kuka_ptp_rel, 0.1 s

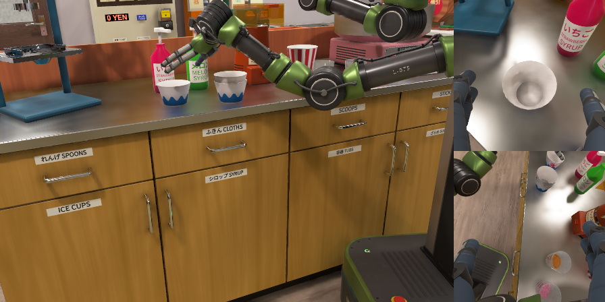R joints 56 97 143 -32 91 -21, 247 -211 1178, 65 11 -75, 44 -86 25, 126, tips 0 -75 146, 12 74 147, -12 74 147. L joints -20 64 63 50 -90 68, 792 -164 983, 65 -46 -61, -62 -78 -8, 126, tips 0 75 145, 12 -74 147, -12 -74 147. Torso joints 335. Camera 717 1105 1184, -4 -93 -37, -100 5 -4

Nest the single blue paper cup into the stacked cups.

L: PTP_REL {A1 0.01, A2 -0.03, A3 -0.01, A4 -0.05, A5 0.03, A6 -0.35}
